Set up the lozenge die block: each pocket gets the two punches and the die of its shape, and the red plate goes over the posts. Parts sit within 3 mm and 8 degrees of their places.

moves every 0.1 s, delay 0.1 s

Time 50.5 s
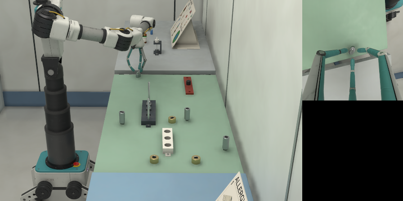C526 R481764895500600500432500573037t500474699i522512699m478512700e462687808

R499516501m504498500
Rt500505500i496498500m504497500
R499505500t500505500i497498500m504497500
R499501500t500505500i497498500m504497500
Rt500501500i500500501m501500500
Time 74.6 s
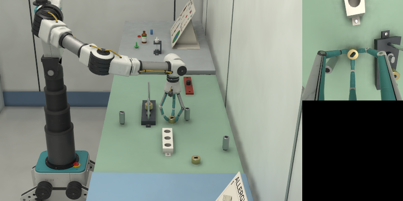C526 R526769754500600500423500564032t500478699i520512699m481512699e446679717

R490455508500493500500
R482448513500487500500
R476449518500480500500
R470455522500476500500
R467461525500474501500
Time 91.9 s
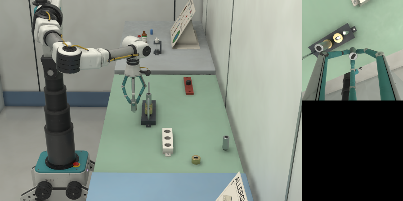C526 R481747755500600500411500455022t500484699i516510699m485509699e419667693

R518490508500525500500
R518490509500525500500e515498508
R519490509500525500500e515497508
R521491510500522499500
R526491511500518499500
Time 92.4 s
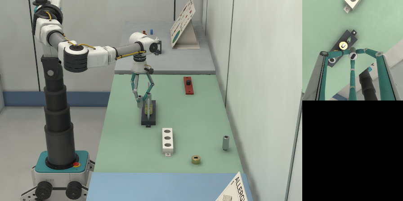C526 R489744758500600500401500488022t500484699i516510699m485509699e426666697

R525495511500511500500
R519501508500506500500
R511504505
R504504503
hold
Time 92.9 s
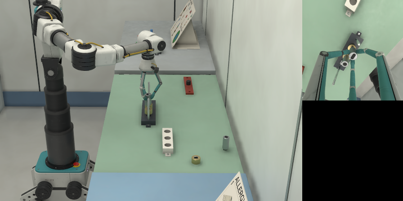C526 R497744761500600500400500501022t500484699i516510699m485509699e432667701

hold
Rm521489491
hold
hold
hold
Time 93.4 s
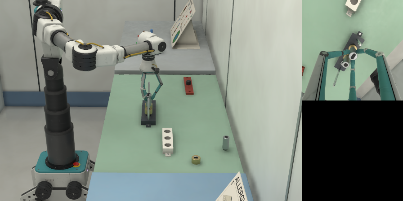C526 R497744761500600500400500501022t500484699i516509699m485509699e432668701

R499499501500499501500
R500500502499498502500
R500502503499498503500
R500503503
R499504502
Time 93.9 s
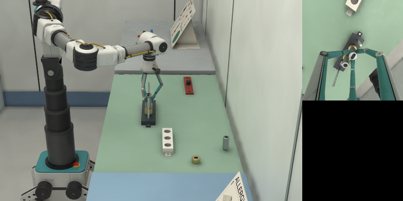C526 R498745761497600500400497499022t500484699i516509699m485509699e433668702

R498504501
R499504501
R499504501
R499505501
R499504501i479488491m520489492
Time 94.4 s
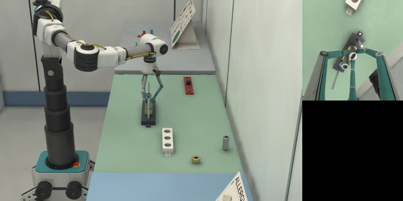C526 R498748761497600500400497499022t500484699i516509699m485509699e433669703

R499503501
hold
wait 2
Rt500507498i489494497m510494497
R499497501t500501500i500500501m500500501
R499489501t500499500i501500500m499500500
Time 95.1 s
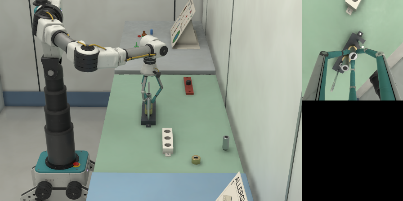C526 R498749761497600500400497499023t500483699i516510699m485509699e433669703

R499479501t500498500i501500500m499501500
R499464501t500498500i501501499m499501499
R498453501t500498499i502501499m498501499
R498451501t500496500i503502500m497501500
R499456501t500496500m497501500
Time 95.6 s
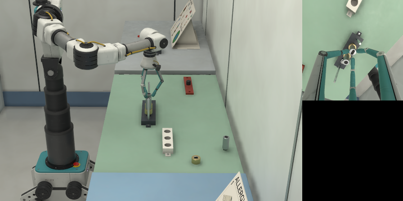C526 R498736761498600500400498499030t500479699i519511699m481511699e433665702

R499474501t500497501
R499490502
R499500502
Rt500499500
hold
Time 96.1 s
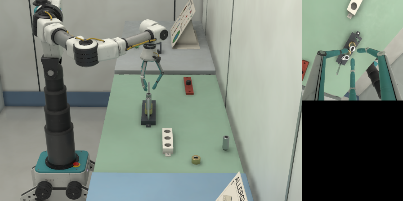C526 R498730761497600500400497499035t500476699i521512699m480512699e434663702

hold
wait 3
Rm499500500 B502497500
B507487500
B514473500
B521460500
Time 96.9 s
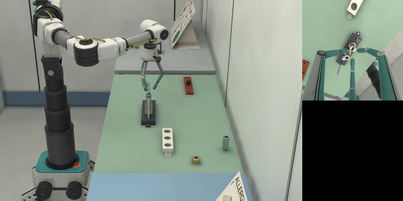C526 R498730761497600499400497499036t500475699i521512699m479512699e435663700

B525451500
B528447500
B528448500
B525454500
B520463500
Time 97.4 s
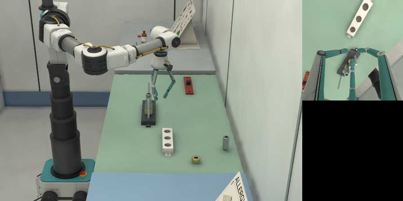C526 R513731732497600500400497499036t500475699i521512699m479512699e449664671

B514476500
B506490500
hold
hold
hold
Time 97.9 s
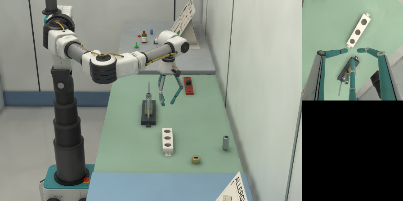C526 R517731725497600500400497499036t500475699i521512699m479512699e455663667

hold
hold
hold
hold
hold
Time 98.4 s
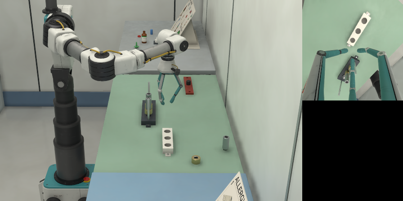C526 R517731724497600500400497499036t500475699i521512699m479512699e453663665

hold
hold
R502502494t500495500i505503500m495503500
R506506486
R513512473500501500500
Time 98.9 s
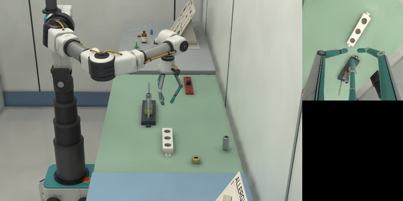C526 R518731724497600500400497499041t500473699i523514700m476513699e453664665

R519517462500502500500
R524522453500505499500
R527524448500506499500
R528525445500507498500
R528525445499507498500
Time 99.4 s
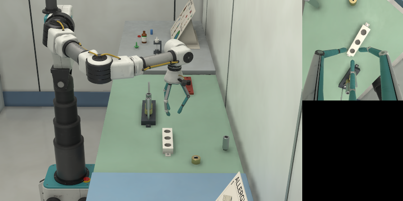C526 R526739707497600500400497504047t500470699i526515700m474515699e450666663

R528525445499508498500
R528525445499508498500
R527526445499508498500
R527525445499507498500
R525525449499506498500
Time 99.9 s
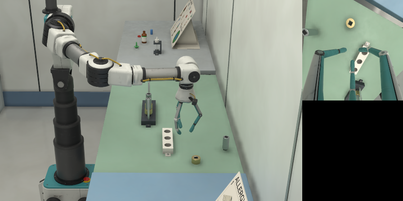C526 R538750684499600500401498515047t500470699i526515700m474515699e452670665

R523524454499505499500
R519522462
R515520470499502499500
R509517480
R505514489
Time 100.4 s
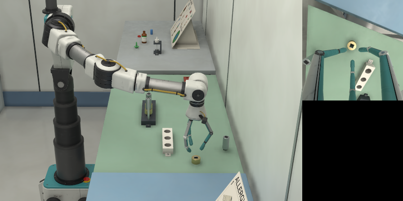C526 R547760667499600500402499520047t500470699i526515700m474515699e459674671

R501509496
hold
hold
hold
hold
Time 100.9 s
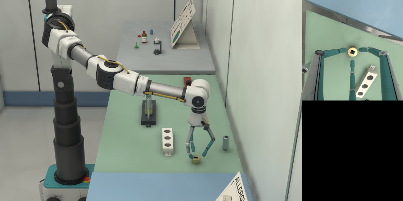C526 R548763665500600500402500520047t500470699i526515700m474515699e459675672

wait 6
R498502501
R498506501
R498511502501500499500
R499514502t500503500i498498500m502499500
R499513502t500505500i496497500m504498500
